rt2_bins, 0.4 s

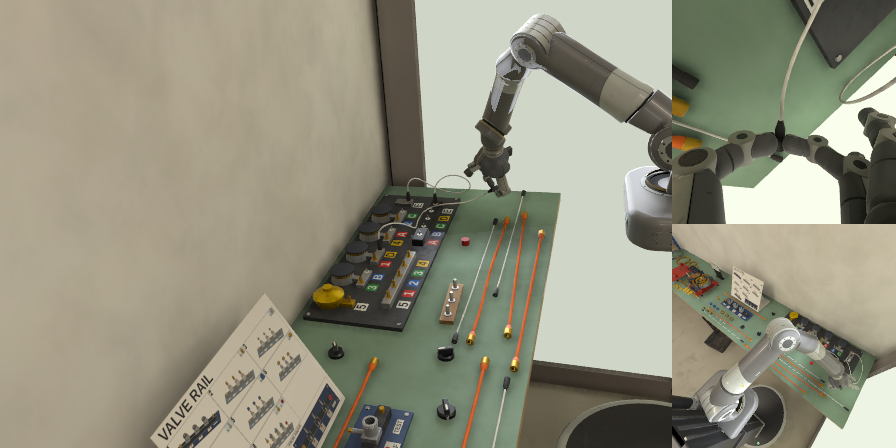R 526 -450 77, 7 -44 -90, 62 -68 38, 4, tips 0 -19 159, 30 94 177, 0 9 161, -30 95 176. Base. Camera 273 1548 1019, 33 -82 -46, -94 -32 -12

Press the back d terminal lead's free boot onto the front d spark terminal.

0 120 118 94 174 154 161 255 128 128 128 128 128 128 128 128 128 128 128 128 128 128 128
